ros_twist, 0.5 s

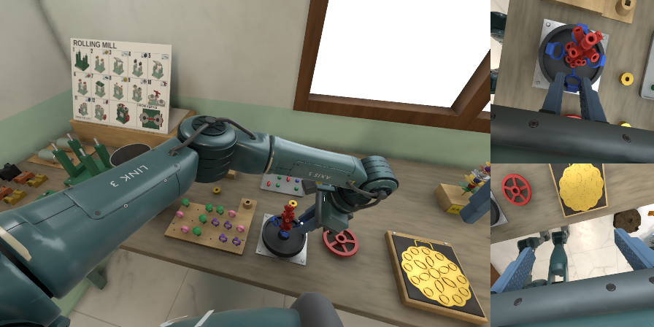R 377 -299 286, 0 0 -100, 0 -100 0, 110. L 439 -34 83, 1 44 -90, 100 1 1, 22. Base. Head 16 41. Camera 110 23 545, 72 20 -66, 27 -96 0

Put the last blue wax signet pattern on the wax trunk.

right_twist: {linear: {x: 0.000, y: 0.000, z: 0.000}, angular: {x: 0.00, y: 0.00, z: 0.00}}
right_gripper: {position: 0.110}
left_twist: {linear: {x: 0.000, y: 0.008, z: -0.006}, angular: {x: 0.01, y: -0.02, z: 0.00}}
left_gripper: {position: 0.021}
cmd_vel: {linear: {x: 0.000, y: 0.000}, angular: {z: 0.000}}
head: {pan: 0.00, tilt: 0.00}
